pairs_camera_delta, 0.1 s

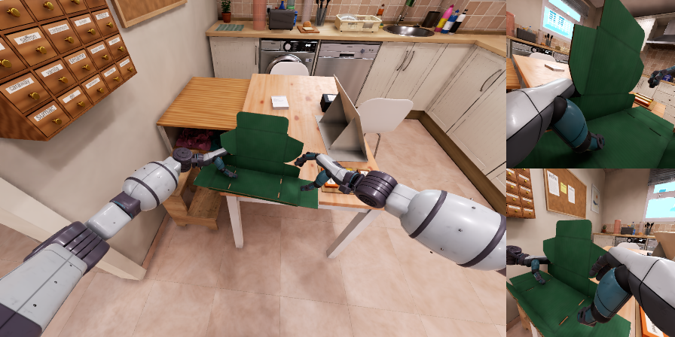R 190 25 724, -58 35 73, -9 -93 36, 80, tips 22 8 154, 30 109 155, 6 108 155. L -70 -2 886, 76 59 28, -48 80 -37, 64, tips 27 -17 153, 30 -103 155, 5 -100 154. Base. Head 4 48. Camera 1424, 0 -67 -74

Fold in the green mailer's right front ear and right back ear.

R: position x=+14 y=+15 z=-2 rotation rx=-2.5 ry=-0.1 rz=+8.1 grip=+1 thumb thumb_x=+0 thumb_y=-1 thumb_z=+0 index index_x=+0 index_y=+1 index_z=+0 middle middle_x=+0 middle_y=+0 middle_z=+0 | L: position x=+2 y=+5 z=+4 rotation rx=+0.6 ry=+0.1 rz=-0.1 grip=+1 thumb thumb_x=-6 thumb_y=+2 thumb_z=+0 index index_x=+0 index_y=+4 index_z=+0 middle middle_x=+0 middle_y=+0 middle_z=+0 | base forward=+0 left=+0 turn_left=+0.0 | head pan=+0.1 tilt=+0.0
